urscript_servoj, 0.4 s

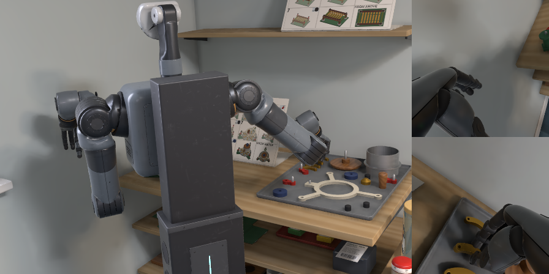R joints -13 46 18 86 19 -62 52, 402 -703 827, 1 0 -100, 46 -89 0, 6, tips 16 33 125, 24 56 125, 6 56 125, -13 41 58. L joints 8 -2 1 144 -3 -115 -1, 434 258 1027, 0 0 -100, -100 0 0, 96, tips 17 13 122, 29 -106 123, 6 -107 125, -18 -107 121. Torso joints 676. Base. Camera -1263 365 1530, 91 -31 -29, -35 -94 -7
servoj([-0.2212, 0.7966, 0.3063, 1.5065, 0.3348, -1.0902, 0.9031]) # right
rq_move(238) # right
set_thumb([0.016, 0.033, 0.125]) # right
set_index([0.024, 0.056, 0.125]) # right
set_middle([0.006, 0.056, 0.125]) # right
set_ring([-0.013, 0.041, 0.058]) # right
servoj([0.1425, -0.0377, 0.0127, 2.5093, -0.0542, -1.9991, -0.0169]) # left
rq_move(0) # left
set_thumb([0.017, 0.013, 0.122]) # left
set_index([0.029, -0.106, 0.123]) # left
set_middle([0.006, -0.107, 0.125]) # left
set_ring([-0.018, -0.107, 0.121]) # left
set_torso([0.676])
set_base([0.000, 0.000, 0.0000])

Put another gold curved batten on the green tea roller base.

servoj([-0.3216, 0.7457, 0.3295, 1.7805, 0.2937, -1.2333, 0.9527]) # right
rq_move(255) # right
set_thumb([0.018, 0.049, 0.119]) # right
set_index([0.023, 0.049, 0.123]) # right
set_middle([0.006, 0.050, 0.122]) # right
set_ring([-0.013, 0.042, 0.056]) # right
set_base([0.000, 0.000, -0.0002])
